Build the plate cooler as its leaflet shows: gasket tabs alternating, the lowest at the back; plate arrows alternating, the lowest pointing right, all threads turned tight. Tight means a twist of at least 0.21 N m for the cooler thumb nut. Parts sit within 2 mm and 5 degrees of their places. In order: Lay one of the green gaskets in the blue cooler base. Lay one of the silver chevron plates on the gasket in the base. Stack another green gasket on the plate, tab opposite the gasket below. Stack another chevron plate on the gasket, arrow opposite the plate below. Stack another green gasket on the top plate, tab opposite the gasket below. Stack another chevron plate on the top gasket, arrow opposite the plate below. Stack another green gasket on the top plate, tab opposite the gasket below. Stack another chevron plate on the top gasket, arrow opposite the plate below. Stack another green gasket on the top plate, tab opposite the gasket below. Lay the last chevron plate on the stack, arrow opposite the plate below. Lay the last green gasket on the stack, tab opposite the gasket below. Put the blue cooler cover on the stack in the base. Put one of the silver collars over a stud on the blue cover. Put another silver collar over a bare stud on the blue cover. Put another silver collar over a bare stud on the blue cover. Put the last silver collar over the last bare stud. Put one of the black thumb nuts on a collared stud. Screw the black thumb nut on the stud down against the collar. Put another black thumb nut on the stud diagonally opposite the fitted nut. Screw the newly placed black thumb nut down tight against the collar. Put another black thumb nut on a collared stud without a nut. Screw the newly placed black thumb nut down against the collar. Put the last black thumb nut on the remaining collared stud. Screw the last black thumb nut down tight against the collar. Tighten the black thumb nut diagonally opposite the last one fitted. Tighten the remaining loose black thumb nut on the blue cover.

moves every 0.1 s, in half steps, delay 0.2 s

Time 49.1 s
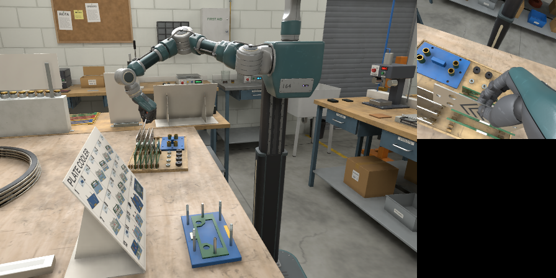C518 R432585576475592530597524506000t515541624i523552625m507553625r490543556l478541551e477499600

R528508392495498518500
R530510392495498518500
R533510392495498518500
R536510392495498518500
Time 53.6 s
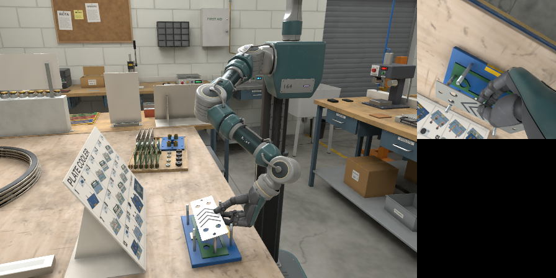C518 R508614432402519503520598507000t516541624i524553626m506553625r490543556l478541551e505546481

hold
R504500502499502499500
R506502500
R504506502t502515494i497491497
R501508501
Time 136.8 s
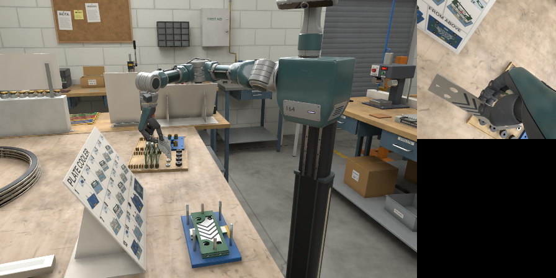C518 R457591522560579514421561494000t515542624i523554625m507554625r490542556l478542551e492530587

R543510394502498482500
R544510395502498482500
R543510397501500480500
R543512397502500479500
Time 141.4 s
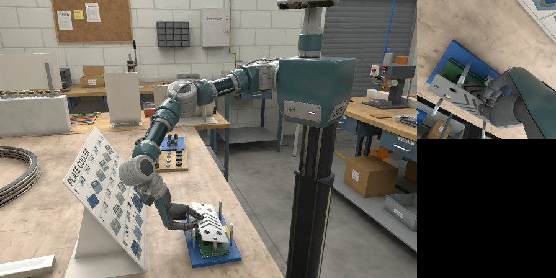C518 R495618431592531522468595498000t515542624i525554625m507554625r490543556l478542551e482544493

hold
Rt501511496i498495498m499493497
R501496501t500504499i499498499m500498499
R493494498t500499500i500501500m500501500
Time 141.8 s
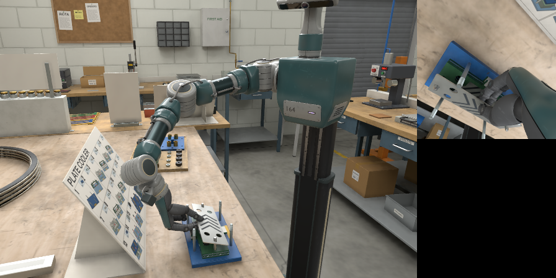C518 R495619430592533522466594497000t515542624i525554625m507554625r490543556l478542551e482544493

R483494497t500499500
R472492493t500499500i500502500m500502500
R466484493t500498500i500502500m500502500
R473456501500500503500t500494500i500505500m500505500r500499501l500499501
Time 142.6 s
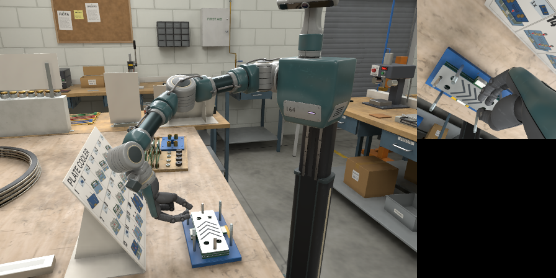C518 R486609431591536522464593497010t515535624i525560626m507560625r490542558l478541552e481540493

R463484603493506528500r500499505l500499505e471448621
R464488605493504528500r500500502e482454618
R465488604493504528500r500500502l500500502e491464616
R465490604493504528500e499474616
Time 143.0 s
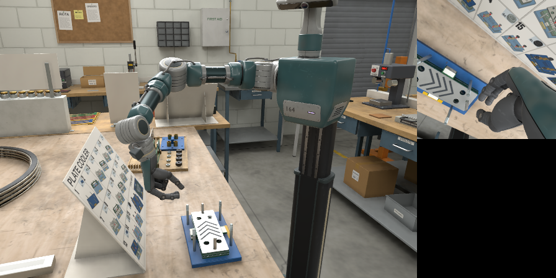C518 R478605451583553516447584494012t515533624i524560626m507561625r490540565l478539558e473527516

R464492605494504525500l501500500e508482616
R464494608494504525500e516502622
R464492608494504525500e524518625
R464492608495504527500
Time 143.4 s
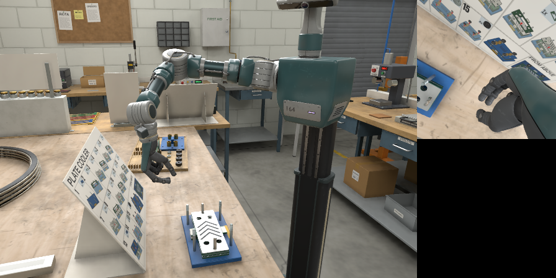C518 R470604472572569510432573492012t515533624i524560626m507561625r490540566l479539559e472521541

R465494606496504525500
R465496606495504524500
R465496606494504525500
R464496608494504525500
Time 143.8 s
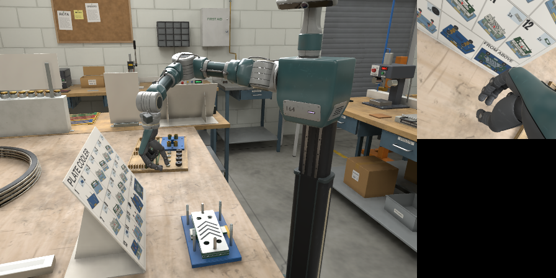C518 R462603494558581505419559491012t515533624i524560626m507561625r490540566l479539559e479524567

R465496606494504525500
R465498606495504524500
R465498606495504527500e584548575
R467500608495504527500e588550568
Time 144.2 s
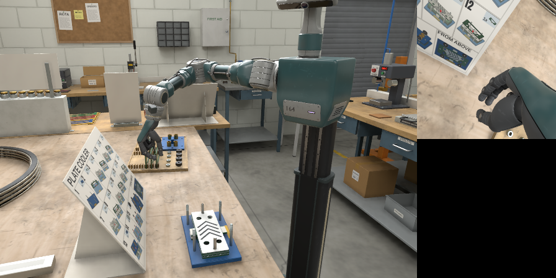C518 R453603516543590499410543491012t515533624i524560626m507561625r490540566l479539559e493531589

R467500605494504525500
R467502608495504527500
R467502608493506528500
R467502608492506529500e581532534
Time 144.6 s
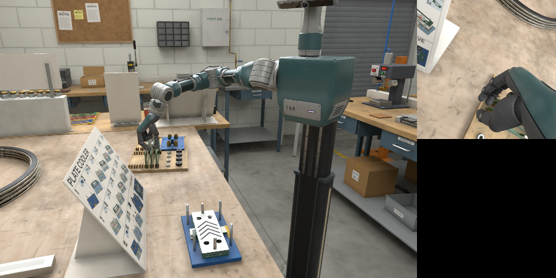C518 R444604541524597493403523492012t515533624i524560626m507561625r490540566l479539559e515542605

R467502608492506529500e576536525
R467506608493506531500e570532519
R468506598495504530500e558528512
R481504562497504520500
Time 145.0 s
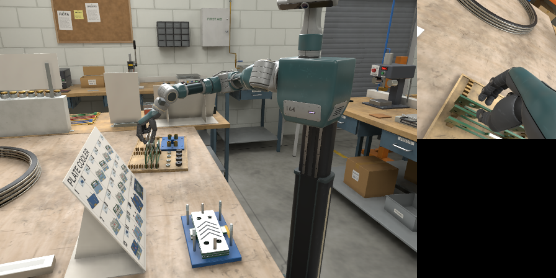C518 R437605560506599487400505495012t515533624i524560626m507561625r490540566l479539559e528547610

hold
R500498497
hold
hold
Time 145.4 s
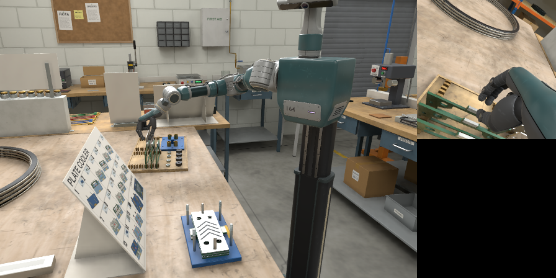C518 R433605571495599485400494497012t515533624i524560626m507561625r490540566l479539559e536551612

R501500499
R500500497
R499500496
hold
hold
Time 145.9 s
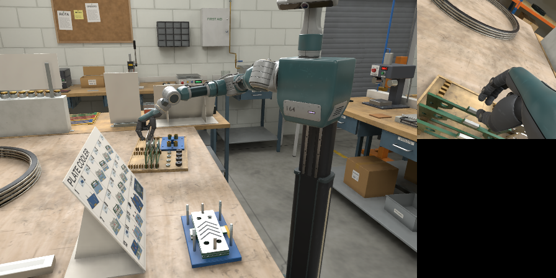C518 R433605571495599485400494497012t515533624i524560626m507561625r490540566l479539559e536551612

hold
R504506496499498499500
R507514493
R506520495
R504522496
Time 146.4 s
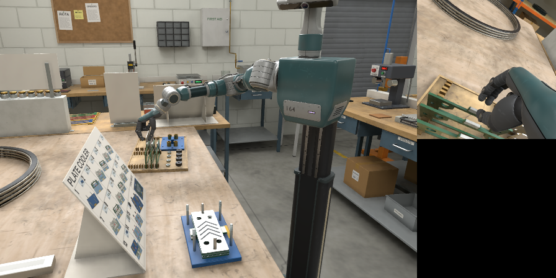C518 R433606570495599484400495496012t515533624i524560626m507561625r490540566l479539559e535551612

R501522499
R501518499
hold
hold
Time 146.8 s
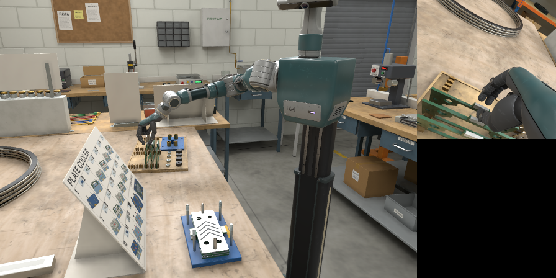C518 R434611570496599484400495496012t515533624i524560626m507561625r490540566l479539559e535552612

hold
Rt500505500i500494500m499495500
hold
Rt500505500i500494500m500495500
Rt500505500i500494500m500495500
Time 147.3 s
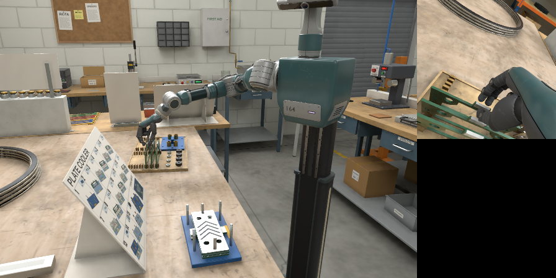C518 R434612570495599484400495496008t515535624i524558626m506559625r490540566l479539559e535552612

Rm500495500
Rt500502500i500497499m500499500
Rt501509497i499495498m500498498r500500499
Rt502516494i498493497m500495497r500500497l500500498
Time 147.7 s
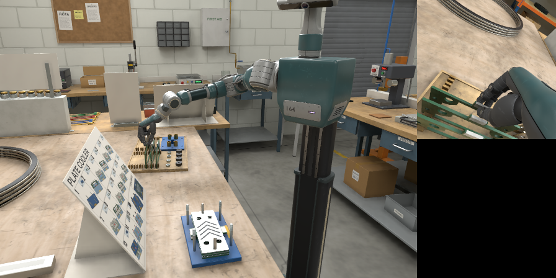C518 R434611570495599484400495496001t515537625i524553627m506554626r490540566l479539559e535552612

Rt502519492i497491496m499493496l501500497
Rt502517493r500500497
R503500497t502518493i497489496m499491496r500500497l501501497
R506500497r500500497
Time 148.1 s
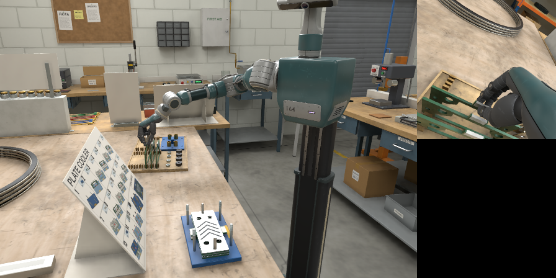C518 R434612570496599484400495496000t515540624i524553626m506554625r490540563l479539557e535552612

R509490497r500500497l500500498
R506476497r500500497l500500498
R503454497e501496501
R503434497e503492503
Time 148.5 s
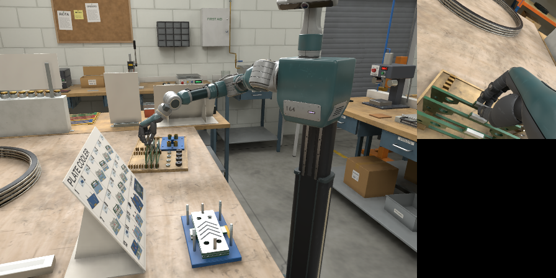C518 R434611570495599484400495496000t515539624i524553626m506554625r490540560l479539554e536552612

R503416497r500501498l500501499e500488503
R503406497e494482503
R503422497e493486501
R503458497r500501499l500501499
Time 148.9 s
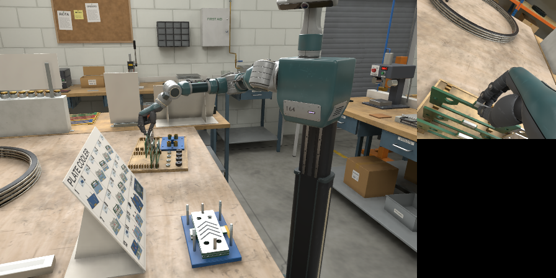C518 R434596570495599484400494496000t515539624i524553626m506554625r490540558l479540552e537550613

hold
hold
Rr499501499l500501499
R500492494500498500500
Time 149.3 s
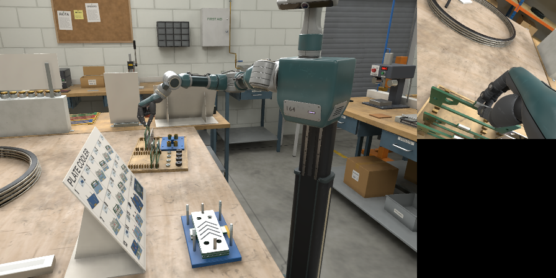C518 R435589570495599484400495496000t515539624i524553626m506554625r490541557l478541551e537548613

R500476492
R498472477507492502500
R496480455516484502500
R494490435523476504500
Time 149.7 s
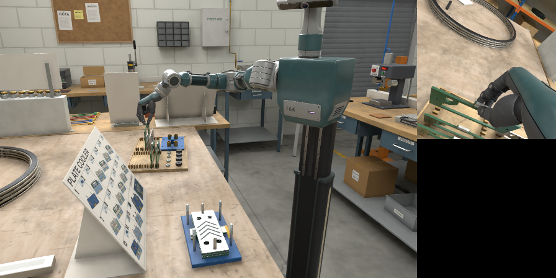C518 R434586569495599484400495495000t515539624i524553626m506554625r490542556l478542551e536548613

R494496423525472504500e449482487
R497498421527470502500e441482481
R500496421525470504500
R504494422525470504500
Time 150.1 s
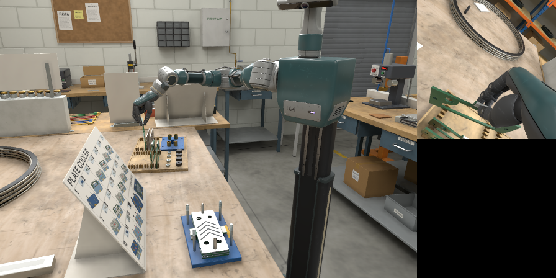C518 R433584557495600500403495477000t515539624i524553626m506554625r490542556l478542551e528544611

R507492422525472504500
R508492424525472504500
R511492424525470504500
R514492424525470504500
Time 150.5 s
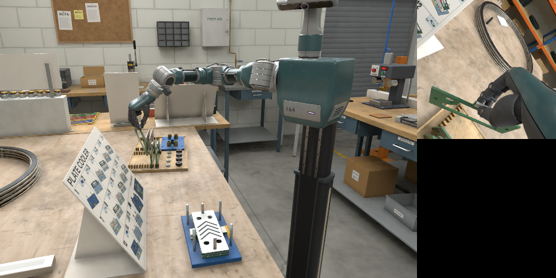C518 R433583542491598517410499456000t515539624i524553626m506554625r490542556l478542551e516539607

R517492424525472504500
R518492426525472504500
R522492427524470502500
R525490427525470504500
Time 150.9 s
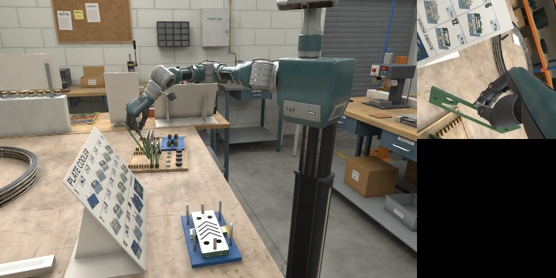C518 R435581527483593532421507439000t515539624i524553626m506554625r490542556l478542551e504534599

R526490429525472504500
R528492427525472504500
R531492427525470504500
R533492430525470504500e458480441
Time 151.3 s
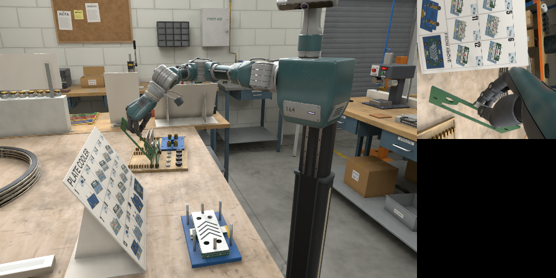C518 R438579513474586544435518426000t515539624i524553626m506554625r490542556l478542551e493531589

R535492432525470504500e460478436
R536494433525472504500e461480435
R540496435525472504500e465480434
R542498436525470504500
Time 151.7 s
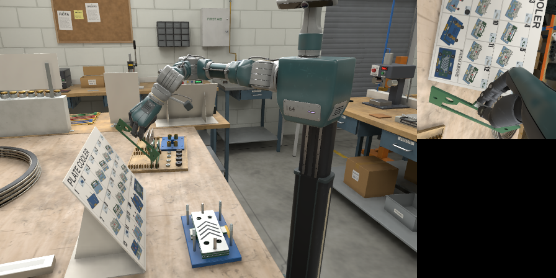C518 R444578499461576552452531418000t515539624i524553626m506554625r490542556l478542551e484527576

R542496436525470504500
R545500436527472502500
R546500438525472504500
R549502441524470502500
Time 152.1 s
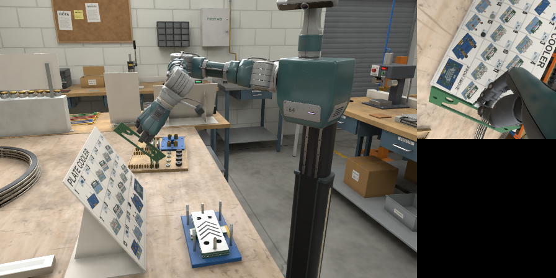C518 R451577485448565555468545417000t515539624i524553626m506554625r490542556l478542551e477523561

R549504444524470502500
R550506445525472504500
R553508445525472504500e494486415
R554510447525470504500
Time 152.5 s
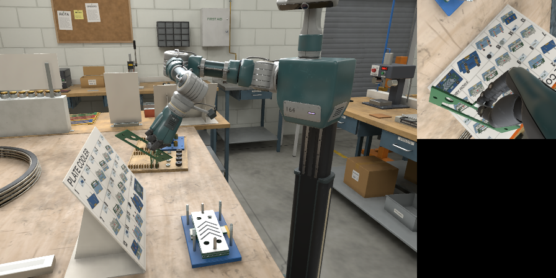C518 R460577473435554554485560421000t515539624i524553626m506554625r490542556l478542551e473521544

R554512449525470504500
R557516452525470504500
R557516452525470504500
R558518454525472504500
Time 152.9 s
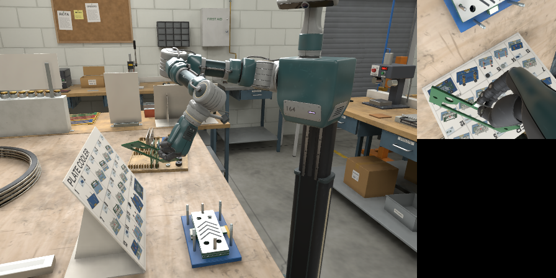C518 R469579462423543548499573432000t515539624i524553626m506554625r490542556l478542551e472518526

R561522457524472502500e521498417
R562526458524470502500e524502420
R562526461525470504500
R565532464525470504500
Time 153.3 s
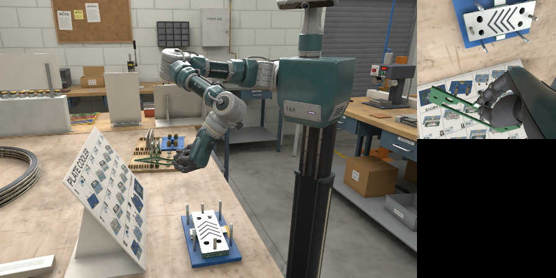C518 R482584450412532536511586449000t515539624i524553626m506554625r490542556l478542551e477518505

R565534464525470504500
R565538467525472504500
R565540470525472504500
R567544472524470502500
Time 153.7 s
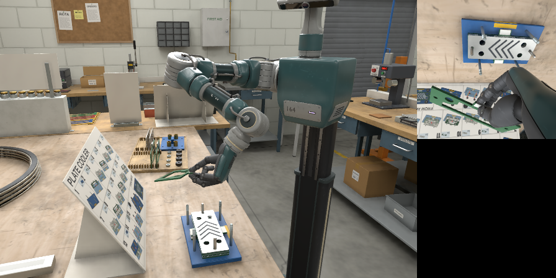C518 R493589443406525523517593467000t515539624i524553626m506554625r490542556l478542551e482521493

R569548474524470502500
R567552475524470502500
R564552478523472504500
R551548485518478502500
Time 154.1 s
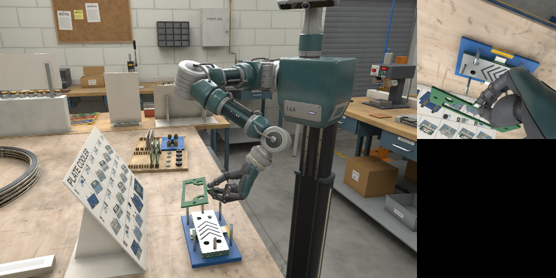C518 R506599437402520507519597488000t515539624i524553626m506554625r490542556l478542551e490527478

R531540493510488502500
R511528498
R503512500500498500500
hold
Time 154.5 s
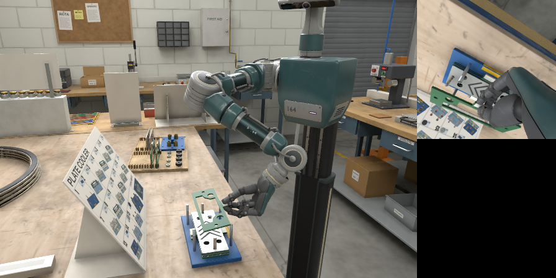C518 R515608433402518497518598501000t515539624i524553626m506554625r490542556l478542551e499535469

hold
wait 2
R504498502
hold
R503498503
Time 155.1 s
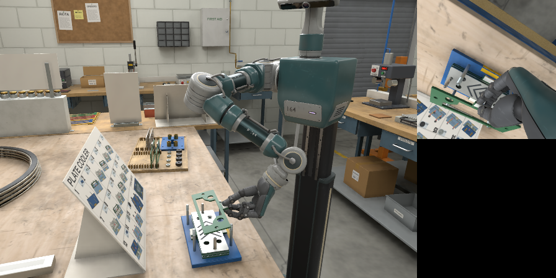C518 R514609433402519496519598501000t515539624i524553626m506554625r490542556l478542551e499536469

hold
hold
R503500500
R501510499500502503500e506502495
R497530494497502506500e513516491
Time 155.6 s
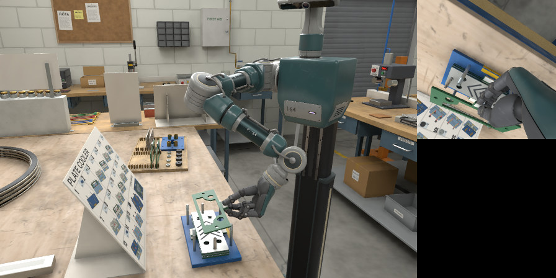C518 R515609434402519496519598501000t515539624i524553626m506554625r490542556l478542551e499535469

R496532493496502504500e510520493
R497518497
hold
hold
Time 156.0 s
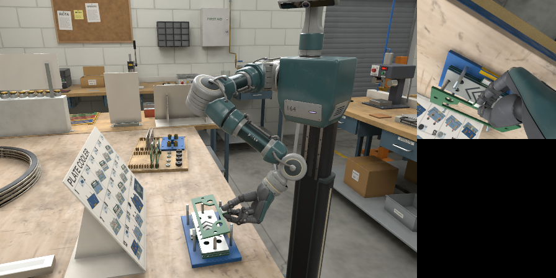C518 R514613433401516497516599500000t515539624i524553626m506554625r490542556l478542551e501538468

hold
R503502500
R503504500
R503508500
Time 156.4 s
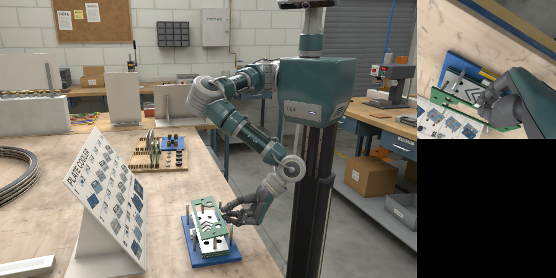C518 R513614433401516497516599499000t515539624i524553626m506554625r490542556l478542551e501538468

R503508500
R503508500
R501508501
R501508501
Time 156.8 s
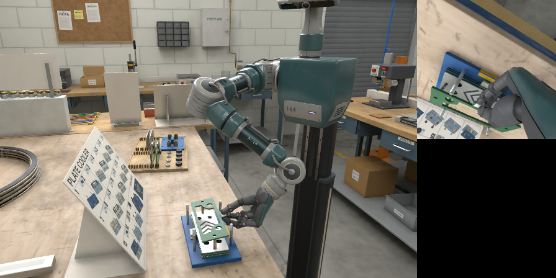C518 R513616433401516497516599499000t515539624i524553626m506554625r490542556l478542551e501539468

R501508501
R503510500
R503514500e497520506
R500518500e495530510
